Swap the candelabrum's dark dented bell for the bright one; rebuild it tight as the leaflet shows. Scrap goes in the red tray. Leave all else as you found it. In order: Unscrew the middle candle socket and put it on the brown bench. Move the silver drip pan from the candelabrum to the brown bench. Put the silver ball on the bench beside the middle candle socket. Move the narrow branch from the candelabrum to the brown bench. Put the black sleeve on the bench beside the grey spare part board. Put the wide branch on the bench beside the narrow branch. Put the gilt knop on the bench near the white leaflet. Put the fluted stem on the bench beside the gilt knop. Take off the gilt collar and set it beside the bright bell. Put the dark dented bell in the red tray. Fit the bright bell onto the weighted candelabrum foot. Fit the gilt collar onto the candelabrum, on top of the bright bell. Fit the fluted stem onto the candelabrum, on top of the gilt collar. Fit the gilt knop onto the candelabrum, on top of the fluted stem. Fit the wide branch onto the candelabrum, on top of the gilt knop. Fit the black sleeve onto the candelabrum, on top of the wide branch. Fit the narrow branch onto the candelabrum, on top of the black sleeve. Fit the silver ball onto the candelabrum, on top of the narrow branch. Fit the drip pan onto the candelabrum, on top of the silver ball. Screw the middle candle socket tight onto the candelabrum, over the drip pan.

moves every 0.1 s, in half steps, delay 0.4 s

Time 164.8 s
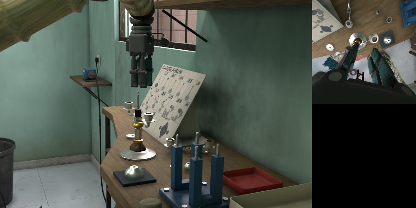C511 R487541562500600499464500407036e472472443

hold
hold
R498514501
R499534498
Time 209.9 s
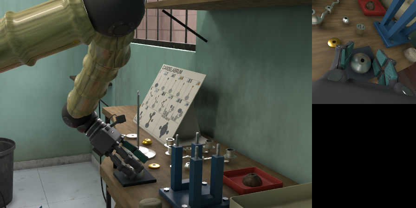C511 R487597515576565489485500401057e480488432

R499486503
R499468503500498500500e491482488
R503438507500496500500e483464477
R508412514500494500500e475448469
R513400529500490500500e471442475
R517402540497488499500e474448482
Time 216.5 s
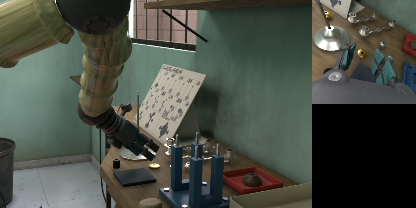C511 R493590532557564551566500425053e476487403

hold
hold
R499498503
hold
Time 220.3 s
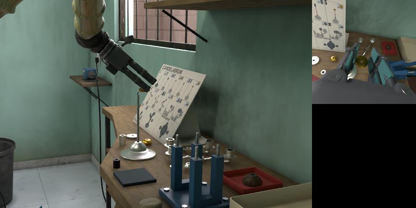C511 R491540559575565515520500402035e460453441

hold
hold
hold
hold
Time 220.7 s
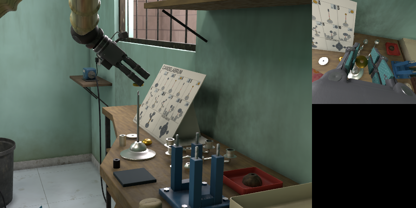C511 R487539568575565515520500402035e457452451

hold
hold
R500500500
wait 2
R500510500
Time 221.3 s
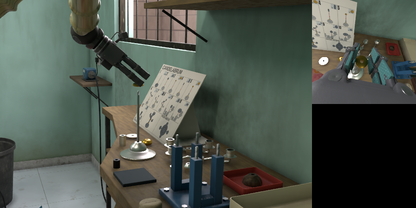C511 R487539568575565515520500402035e458452450

R500522500
R500530500e512514508
R498530501e512516508
R498528501e510514509
R498530501e508514510
R500542500e512518515
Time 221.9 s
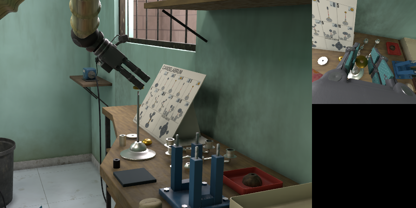C511 R487542568575565515520500402035e458452451

R500560500e516526520
R500574500e521534526
R500582500e521540528
R498586501e522544530
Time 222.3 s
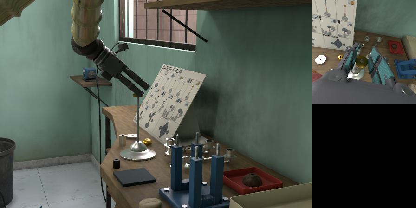C511 R487549568575565515520500402035e460456453

R498586501e522546530
R500584500e522546530
R499580498e521546528
R499566498e517538522
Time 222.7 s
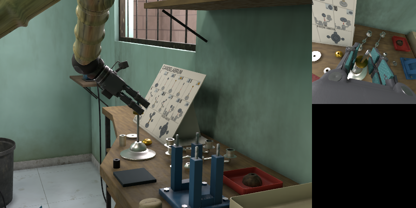C511 R487567568575564515520500402035e465465460

R500546500e511528517
R498524501500500500500
hold
hold
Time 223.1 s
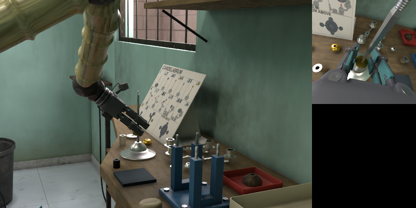C511 R487583568575565515520500402035e469472465

hold
R500500500500500500518
hold
hold
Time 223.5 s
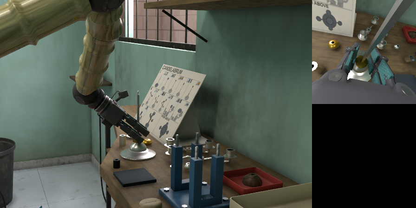C511 R487587568575564515520500402035e470476467

hold
R498498501
R491490499
R479482495
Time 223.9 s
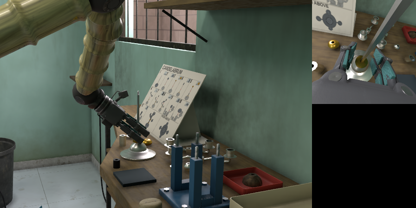C511 R487587568575564515520500402053e470476467

R461466493
R444454493e482464496
R430450501e477464507
R424456514500500500492e472468523
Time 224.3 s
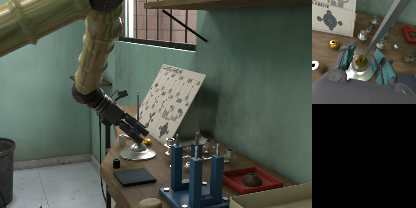C511 R486586568575564515520500402053e470476467

R427476538e472484551
R431498560498500501488e473502576
R445518574e477520588
R459532578e480532589
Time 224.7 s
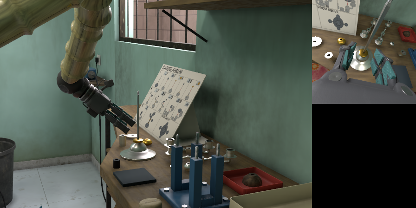C511 R473577567575564516520500402053e466469467

R477544575e486542582
R491550567502500499500e490546570
R505542547e497538544
R511528524e503526520
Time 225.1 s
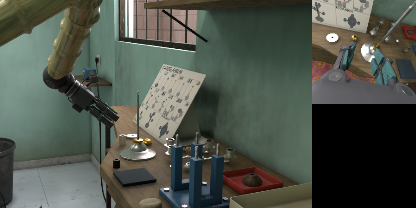C511 R459578581575565515520499402053e459470486

R511512507
hold
hold
hold
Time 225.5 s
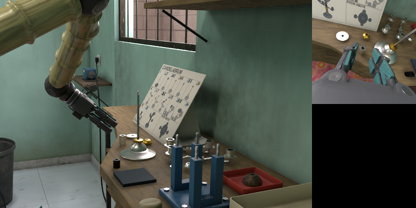C511 R458587592575564514519499402041e457477496

R513510501
R527524505
R540536509e513528501
R546540508e516534503
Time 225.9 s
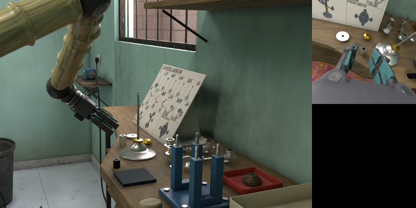C511 R459588592575564515520500402041e458478496

R543538507e515530501
R534528504e511522500
R516516503e506514500
hold
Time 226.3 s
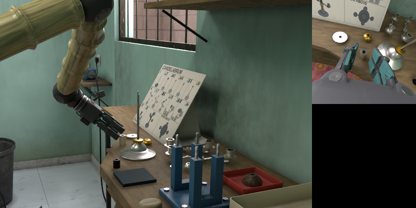C511 R467594594575564515520500402041e460484497

hold
R500498500500500500479
hold
hold
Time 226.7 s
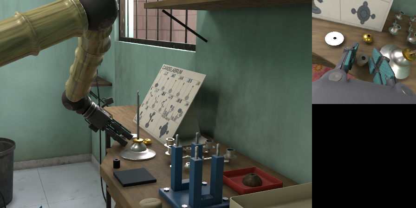C511 R471598594575564515520500402041e462487497

hold
hold
hold
R498498501500500500495
R498486501
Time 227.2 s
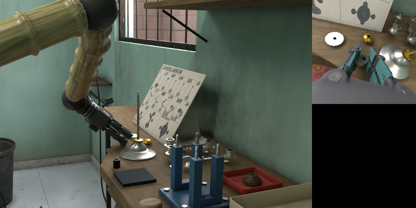C511 R471598595575564515520500402023e462487497

R500466500
R501434497e493460477
R502408495e493448464
R505394490e491438454
R508394486e488438451
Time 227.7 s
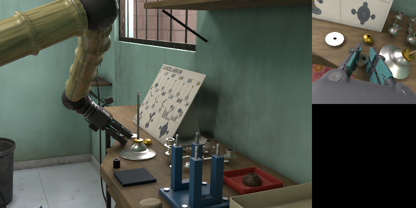C511 R471597595575564515520500402023e461486497

R512392481e488440447
R514394475e490442440
R519398465e492444433
R521402460e492450428
